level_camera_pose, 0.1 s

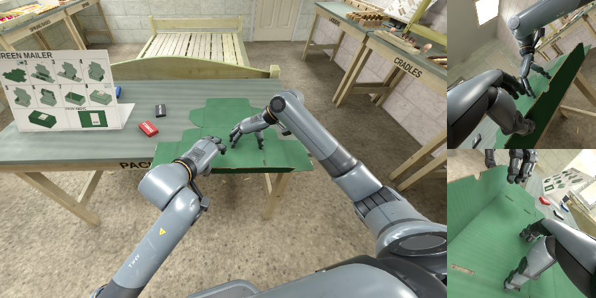R 90 507 480, -2 100 3, -99 -2 13, 90, tips 17 -6 124, 28 100 125, 6 100 125, -17 100 121. L -26 443 355, 19 86 48, -46 50 -73, 56, tips 17 -7 123, 27 -80 125, 6 -81 124, -16 -80 121. Base. Head -15 48. Camera 1304, 0 74 67, 100 0 0
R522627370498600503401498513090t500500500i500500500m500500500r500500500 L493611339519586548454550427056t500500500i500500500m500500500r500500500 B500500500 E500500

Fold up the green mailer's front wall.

R523631370500600500401500513089t500502500m500503501r500499500 L493611349513592538450539423040t499489500
